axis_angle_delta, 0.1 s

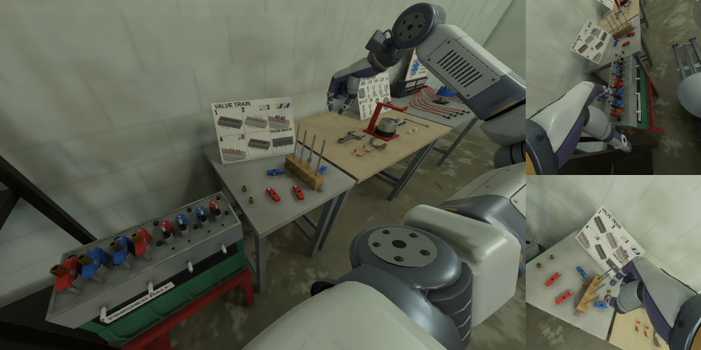R 386 -571 362, 6 4 -100, 99 -10 6, 10, tips 15 28 124, 15 64 125, 6 44 74, -10 40 66, -21 39 60. L 409 285 320, 1 0 -100, -34 94 -1, 96, tips 15 12 123, 21 -106 124, 4 -106 125, -13 -107 122, -28 -104 102. Base. Head -40 40. Camera 115 -55 550, 59 -49 -65, -64 -77 0

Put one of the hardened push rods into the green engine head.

right position: -0.2 -1.4 -1.7; rotation: 0.19 0.21 0.96 3.4; gripper: 1.0; thumb: 0.0 0.0 0.0; index: -0.1 0.1 0.0; middle: 0.0 0.0 -0.1; ring: 0.0 0.0 0.0; little: 0.0 0.0 0.0
left position: 0.0 0.0 0.0; rotation: 0.97 0.19 -0.15 0.1
base: 0.0 0.0 0.0
